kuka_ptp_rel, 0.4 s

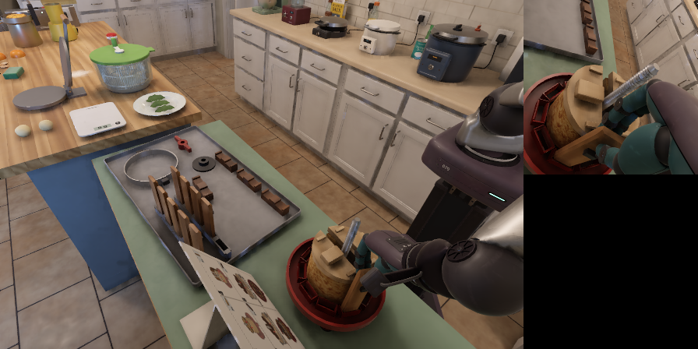R joints -41 52 -38 84 -2 74 126, 521 40 1059, -1 -3 -100, -43 -90 3, 7, tips 15 36 124, 24 57 126, 7 58 125, -10 43 56, -22 42 51. Torso joints 831. Base. Camera 852 142 1536, -45 -60 -66, -82 58 4

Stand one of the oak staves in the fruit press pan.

PTP_REL {A1 0.35, A2 1.75, A3 0.55, A4 -0.09, A5 0.66, A6 -1.46, A7 0.49}
GRIP(0.0)
